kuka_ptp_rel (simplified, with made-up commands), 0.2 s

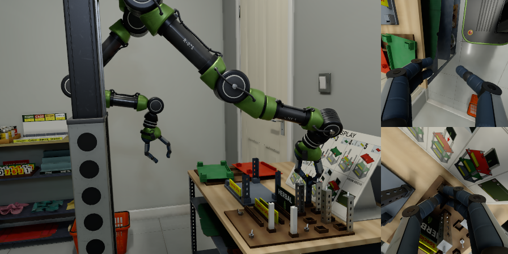R joints 6 37 37 34 -99 32, 643 -196 105, 18 17 -97, 70 -71 0, 0, tips 0 -6 144, 12 6 146, -12 6 146. L joints -2 -52 132 0 -98 -2, 157 215 138, 37 -4 -93, -93 6 -37, 42, tips 0 30 146, 12 -29 147, -12 -29 147. Torso joints 787. Base. Camera 15 -1232 474, 19 97 -14, 98 -19 -3

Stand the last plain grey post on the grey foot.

R: PTP_REL {A1 -0.81, A2 -1.56, A3 6.16, A4 -0.50, A5 -4.45, A6 1.12}
L: PTP_REL {A1 0.10, A2 -0.04, A3 0.00, A4 -0.03, A5 0.05, A6 -0.10}
L: GRIP(42.1)
